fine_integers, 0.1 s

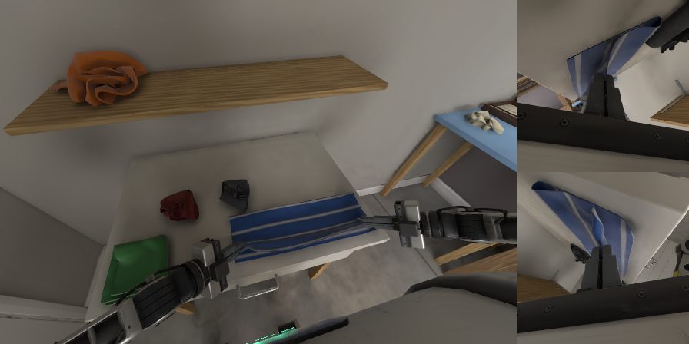R 278 -392 840, 52 64 -57, -74 0 -67, 2. L 296 -11 843, 45 -73 -51, 75 -1 67, 2. Base. Head -14 49. Camera 116 -19 1345, 64 -16 -75, -25 -97 0
27843,-39248,84015,-17337,13158,-343,239,29631,-1081,84302,17223,12187,-797,194,0,0,0,-2482,8490

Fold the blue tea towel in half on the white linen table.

27431,-39246,83116,-17347,13161,-345,9,29269,-1167,83344,17340,12719,-124,35,-1,2,0,-2478,8487
